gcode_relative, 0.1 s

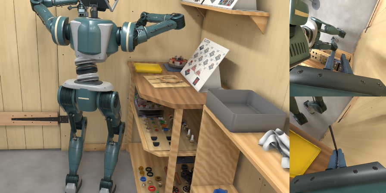R 401 -171 1038, 18 48 -86, 31 80 51, 4. L 306 168 1107, -31 -10 -95, 91 26 -32, 20. Base. Camera -1674 -484 1388, 93 8 -35, 11 -99 7

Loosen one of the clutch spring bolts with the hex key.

T1 G91 G1 X4.9 Y-26.5 Z-4.2 A-2.0 B0.9 C-3.3 S0.5
T2 G91 G1 X-1.0 Y17.8 Z2.0 A0.1 B-3.5 C-9.6 S20.4
